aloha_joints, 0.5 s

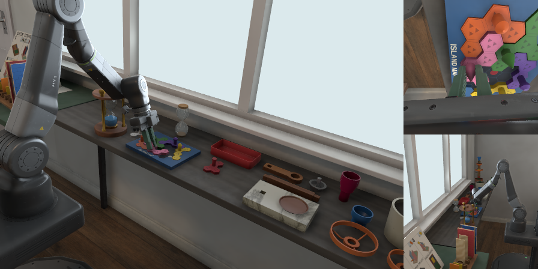R joints -1 30 107 -29 45 105, 476 -123 39, 4 -34 -94, 99 12 0, 14. Torso joints 306. Base. Camera -320 -842 604, 77 48 -43, 57 -82 9
[-0.024, 0.521, 1.862, -0.501, 0.785, 1.835, 0.13, 0.306, 0.000, 0.000, 0.000]

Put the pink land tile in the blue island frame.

[-0.023, 0.528, 1.869, -0.508, 0.774, 1.843, 0.33, 0.306, 0.000, 0.000, 0.000]
